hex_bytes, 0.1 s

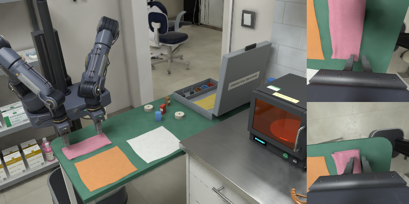R -453 767 1054, 0 100 0, -54 0 84, 24. L -317 767 1142, 0 100 0, -54 0 84, 24. Base. Camera 804, -3 48 88, 100 6 0

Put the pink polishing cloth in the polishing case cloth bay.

7FF804802800800800C85800800800800800800C74800800800
